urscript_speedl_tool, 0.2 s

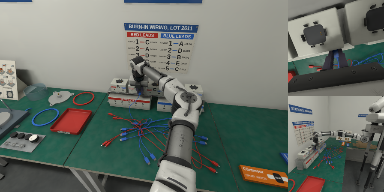R -26 506 680, 3 98 20, 99 0 -16, 16. Base. Head 7 39. Camera 658, 0 62 78, 100 0 0

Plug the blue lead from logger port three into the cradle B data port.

speedl(in_tool([0.019, 0.002, 0.009, 0.00, 0.00, 0.00]), a=5)
rq_move(255)
set_base([-0.002, 0.000, 0.00])
set_head([0.00, 0.00])
